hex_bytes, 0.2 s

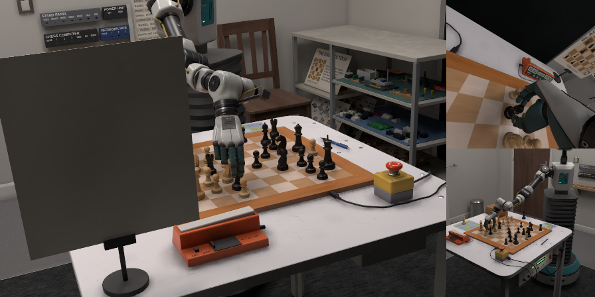R -2 522 1319, 0 100 0, 3 0 -100, 27, tips 15 26 125, 23 68 125, 6 68 125, -10 40 66, -22 40 59. Base. Camera 591, -2 33 94, 100 7 0

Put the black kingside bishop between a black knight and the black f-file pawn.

7F97FD819800800800CDD8018348018007D38008007D4800800800800800800800800800800
